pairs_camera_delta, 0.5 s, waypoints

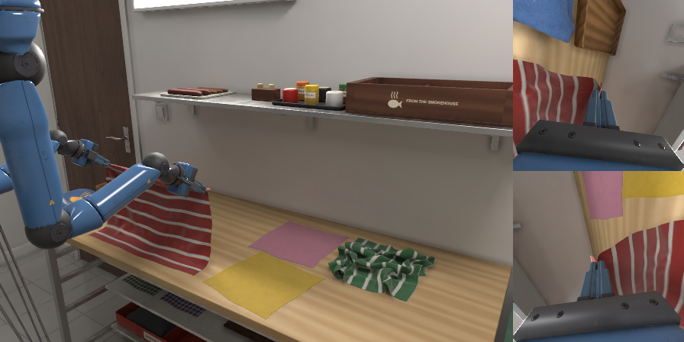R -182 58 1348, 45 32 83, -32 93 -19, 2. L -593 -34 1623, 45 32 83, 31 -93 19, 2. Base. Camera 724, -2 -95 -30

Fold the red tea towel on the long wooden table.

R: position x=+39 y=+21 z=+67 rotation rx=+3.4 ry=+0.7 rz=-2.2 grip=-2 | L: position x=+36 y=+24 z=+65 rotation rx=+3.7 ry=+0.8 rz=-2.0 grip=+2
